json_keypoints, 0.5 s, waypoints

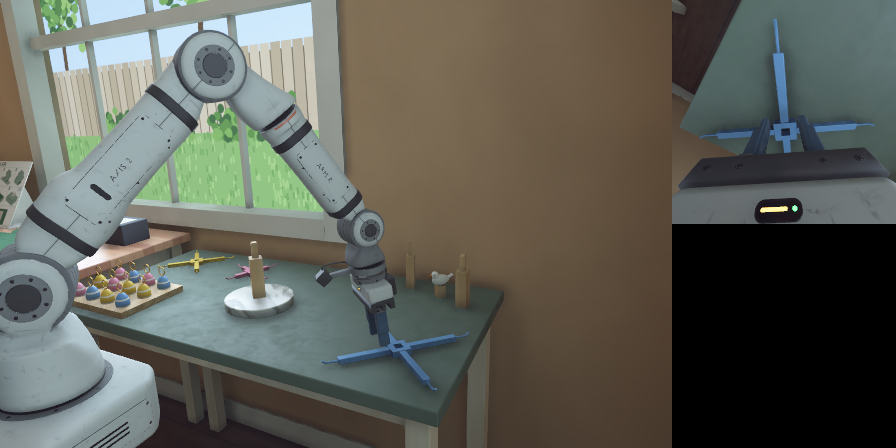R 502 -335 49, 10 -9 -99, 70 71 0, 40. Camera -278 -691 487, 84 48 -24, 48 -88 -5
{"arm": {"points": [489.9, -323.5, 167.6, 480.4, -356.2, 48.6, 522.9, -313.4, 48.8]}}

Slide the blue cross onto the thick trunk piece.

{"arm": {"points": [492.3, -325.0, 136.5, 482.6, -357.6, 17.5, 525.4, -315.1, 17.7]}}
